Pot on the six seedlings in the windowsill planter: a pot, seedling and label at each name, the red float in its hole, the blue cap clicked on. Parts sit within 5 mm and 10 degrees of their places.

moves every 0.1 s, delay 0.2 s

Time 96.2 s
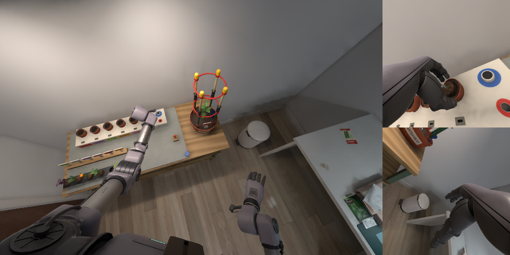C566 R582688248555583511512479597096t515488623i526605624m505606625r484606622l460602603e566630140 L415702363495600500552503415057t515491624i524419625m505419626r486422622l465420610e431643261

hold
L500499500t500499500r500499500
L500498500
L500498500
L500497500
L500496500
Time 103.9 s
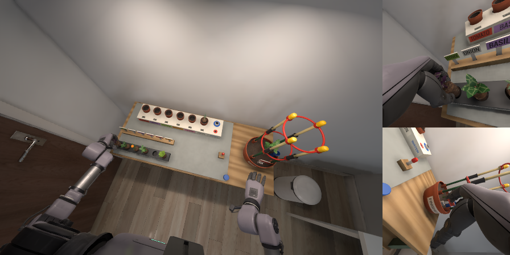C566 R585685248555583511513479597096t515488623i526605624m505606625r484606622l460602603e568627140 L376701315500600500527501404026t515477624i522435625m505436626r488441622l469440609e377623215

L532483532499508500500
L537487537499509499500
L539488538500509499500m500504499
L538490537500509500500t500494499
L539491538500509500500
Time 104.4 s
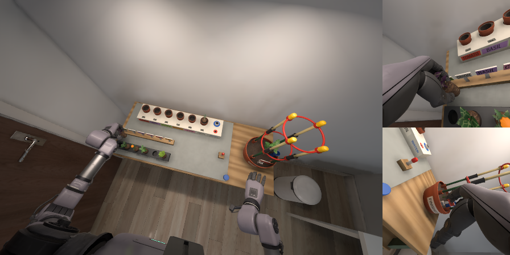C566 R585685248555583511513479597096t515488623i526605624m505606625r484606622l460602603e567627140 L392691331500600500514500401025t515476624i522435625m505436626r488441622l469440609e386631226

L539492539500509500500
L539492539501509500500
L539492538501509500500t500492499i500504500m500504499r500501500l500501500
L538492537500509500500
L538492538500509500500
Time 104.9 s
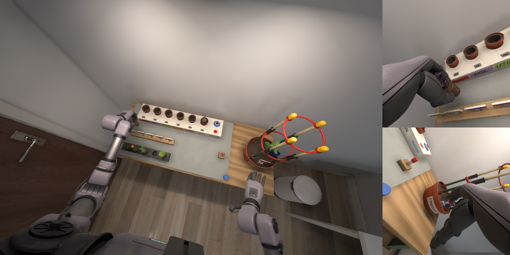C566 R585685248555583511513479597096t515488623i526605624m505606625r484606622l460602603e567627140 L412687350500600500498500400024t515476624i522435625m505437626r488442622l469440609e407640244

L538492538500509500500
L538495537500509500500
L537498536500509500500m500505498
L531504530501508500500
L524509524501506500500
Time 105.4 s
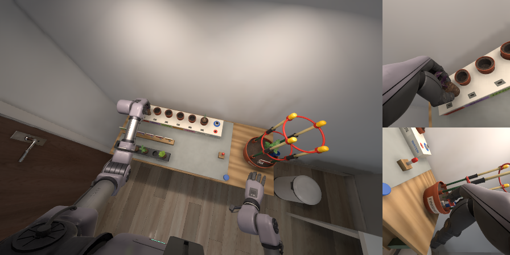C566 R585685248555583511513479597096t515488623i526605624m505606625r484606622l460602603e567627140 L431684369500600499482500402023t515475625i522436626m505437626r488442622l469441609e427637265

L514512514
L506510507500501500500
L502507502
hold
hold
